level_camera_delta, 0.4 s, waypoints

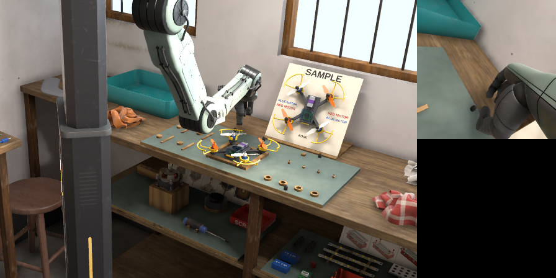R 164 788 2013, 0 100 4, 7 -4 100, 10, tips 22 35 129, 24 77 130, 8 52 89, -14 49 80. Base. Camera 838, 2 40 92, 100 -6 0

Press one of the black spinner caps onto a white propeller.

R498505499500500500499t500500500i500500500m500500500r500500500 B500500500
